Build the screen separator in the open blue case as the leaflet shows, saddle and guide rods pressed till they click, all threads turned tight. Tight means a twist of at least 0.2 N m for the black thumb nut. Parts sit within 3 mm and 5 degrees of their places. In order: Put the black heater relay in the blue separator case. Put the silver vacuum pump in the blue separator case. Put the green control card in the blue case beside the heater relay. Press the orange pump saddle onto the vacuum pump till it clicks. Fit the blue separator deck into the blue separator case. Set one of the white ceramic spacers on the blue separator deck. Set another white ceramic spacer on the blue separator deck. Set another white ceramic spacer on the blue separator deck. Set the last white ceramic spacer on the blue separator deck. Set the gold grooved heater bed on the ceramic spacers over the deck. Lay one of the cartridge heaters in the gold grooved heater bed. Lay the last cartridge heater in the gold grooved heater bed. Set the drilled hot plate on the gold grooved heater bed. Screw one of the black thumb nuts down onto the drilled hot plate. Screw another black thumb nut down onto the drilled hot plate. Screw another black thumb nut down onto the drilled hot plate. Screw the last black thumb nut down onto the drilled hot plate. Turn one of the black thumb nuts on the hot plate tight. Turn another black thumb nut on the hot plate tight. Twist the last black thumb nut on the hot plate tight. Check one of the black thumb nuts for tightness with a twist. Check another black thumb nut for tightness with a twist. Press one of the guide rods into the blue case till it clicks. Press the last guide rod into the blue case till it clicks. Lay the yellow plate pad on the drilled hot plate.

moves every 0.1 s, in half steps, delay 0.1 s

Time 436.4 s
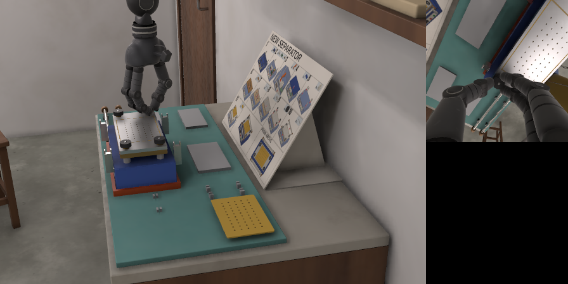C524 R461628601500600499425500434010t500483676i515515677m485517678e440499501

hold
hold
R497500501500514500500e501504503
R496500501500526500500
R496500501500532500500
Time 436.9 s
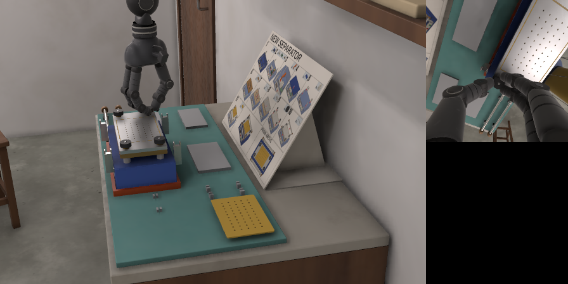C524 R461628601500600499418500443010t500483676i515515677m485517678e440499500

R496500501500530500500
R496500501500520500500
R497498501500496500500
Ri500481491
hold
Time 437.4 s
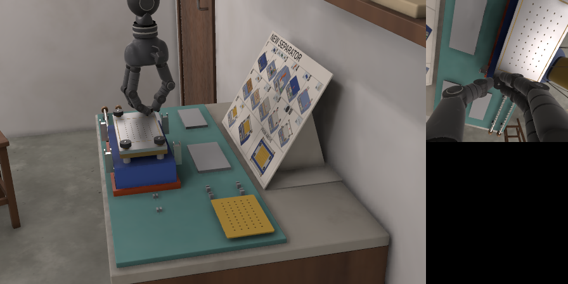C524 R461628601500600500413499452011t500483676i515514677m485518678e442501499

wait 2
R497496503t500522490i500486494m500481493
Rt500507497i500496498m500494498
R497494503t500499500i500501500m500501500
R497492503t500498500i500502500m500502500
Rt500497500i500503500m500503500
R497494503t500496500i500505500m500504500
Rt500493500i500508500m500506500
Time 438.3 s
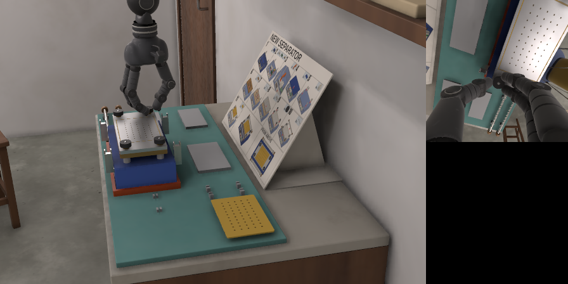C524 R461628601500600500412500452018t500479677i515518678m485521678e441501499

Ri500509500m500504500
hold
R497494501t500499500i500502501
R497480501
R495470502t500505500i500496500m500495500
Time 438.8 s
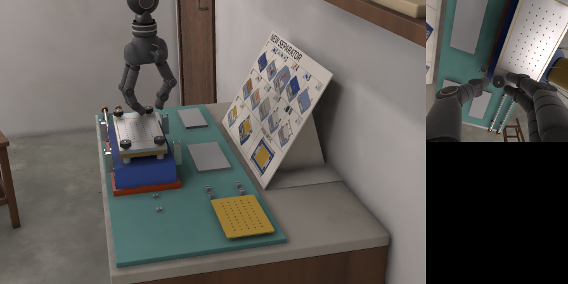C524 R461627601500600500412500452031t500473677i515527678m485525678e441500499

R487476513i500495500
R475494523500504500500t500505500i500494500m500495500
R458516543498510499500t500501500i500499500m500499500
R442530556498512499500t500506498i500495498m500495498e506518555
R430538567500514500500t500501500i500499500m500499500e507522566
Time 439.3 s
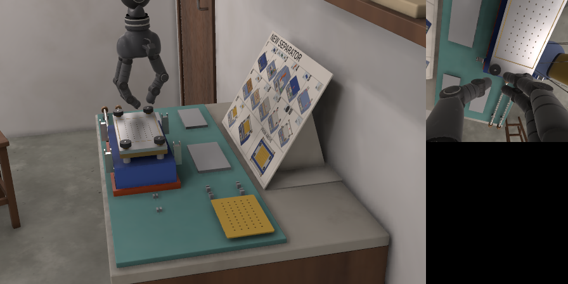C524 R455626607500600499410500456021t500478677i515522678m485520678e440500502

R425540569501516498500t500506499i500495499m500495499
R425540571501516498500t500509497i500492498m500493498
R425542569500516500500t500499501i500500501m500501501
R428540568502514501500i500502501m500503501
R431540565502514501500e498534573
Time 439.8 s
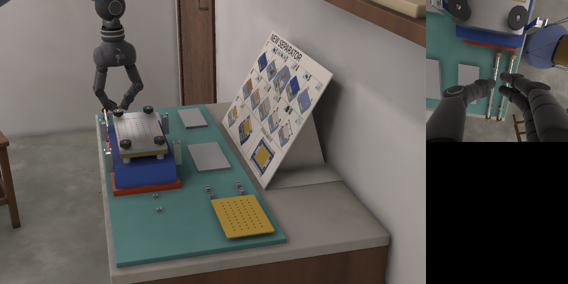C524 R436637625501600499405500470009t500484675i515516677m485516677e441506522

R442534556500512500500
R456530542500508500500
R476528521
R491524507502502501500
R498514499
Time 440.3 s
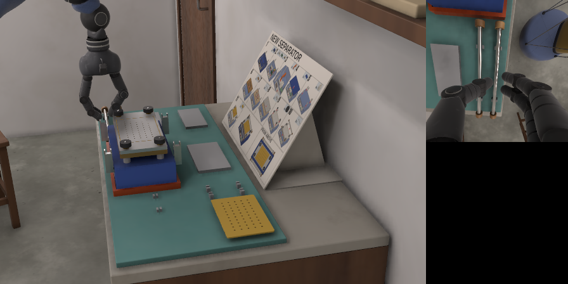C524 R425646636501600499403500477016t500480677i515519678m485519678e440513537

hold
hold
hold
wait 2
R500498500
R501498498
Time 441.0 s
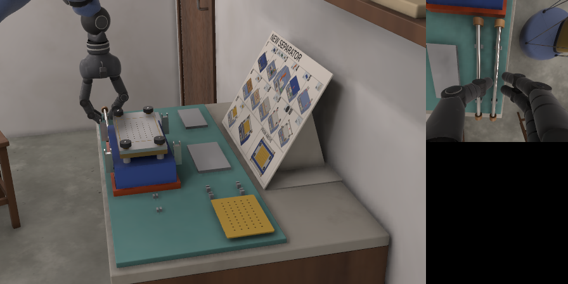C524 R425647636500600499403500477016t500480677i515519678m485519678e441515537

hold
hold
hold
R499510502
R499522504
R499528502
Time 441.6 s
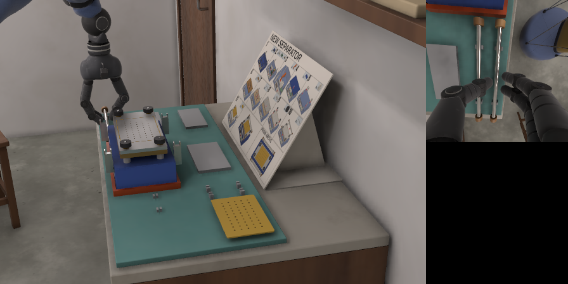C524 R425649636500600499403500477016t500480677i515519678m485519678e442515537

R499522502501502498500
R497512501
hold
hold
Rt500505500i500496500m500496500
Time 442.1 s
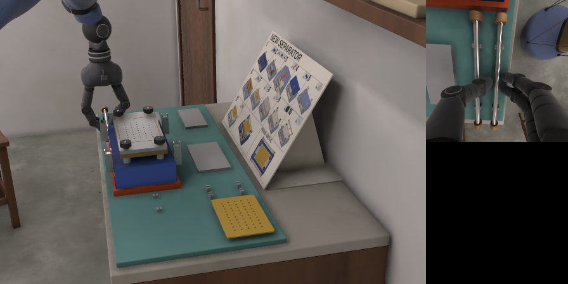C524 R426653636501600500402501478017t500480677i515519678m485519678e443518539

Rt500506500i500495500m500495500
Rm500495500
Rt500506500i500495500m500495500
Rt500502499i500495500m500495500
R496500499t500502499i500499500m500499500
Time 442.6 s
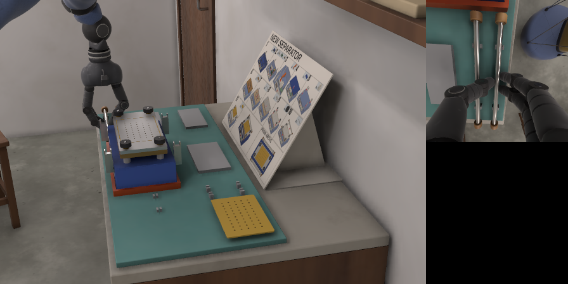C524 R426653636501600500402501478008t500484678i515514678m485514679e443518538

Rt500507497i500496498m500496498
Rt500513494i500493496m500493496
Rt500516493i500490495m500490495
hold
Rt500514494m500490496
